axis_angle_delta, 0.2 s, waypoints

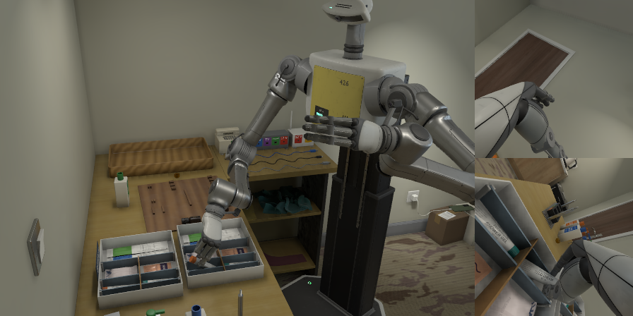R 673 -31 60, 49 -19 -85, 45 89 6, 9, tips 16 33 134, 17 67 135, 7 48 69, -11 45 62. L 592 327 609, 54 -84 -2, -79 -50 -35, 104, tips 9 10 133, 25 -112 135, 7 -113 135, -11 -113 131. Base. Camera 1276 918 930, -56 -71 -41, -79 62 1

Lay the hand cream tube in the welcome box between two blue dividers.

right position: 0.0 0.0 0.0; gripper: 1.0; thumb: 0.0 -0.1 0.0; index: 0.0 0.1 0.0; middle: 0.0 0.0 0.0; ring: 0.0 -0.1 0.2
left position: 0.0 0.0 0.0; rotation: -0.84 0.08 -0.53 0.1
base: 0.0 0.0 0.0
